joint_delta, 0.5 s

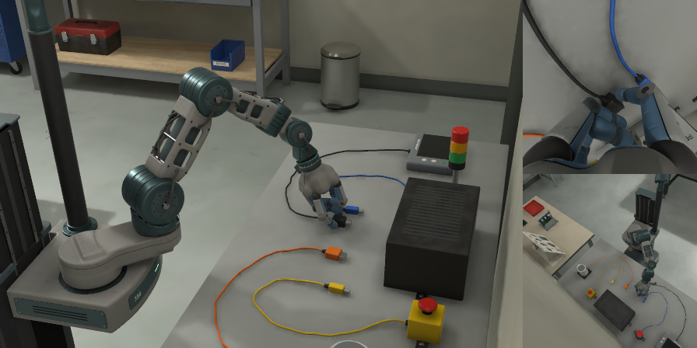R joints -41 -10 30 103 22 30 40, 563 387 862, 40 -2 -91, 91 -6 41, 0, tips 0 22 128, 26 0 157, 0 -18 95, -26 0 157. Torso joints 546. Base. Camera 823 -1148 1902, -25 83 -50, 96 26 -4

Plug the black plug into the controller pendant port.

R496500499500504503506500t500506493i501500500m500495499r499500500
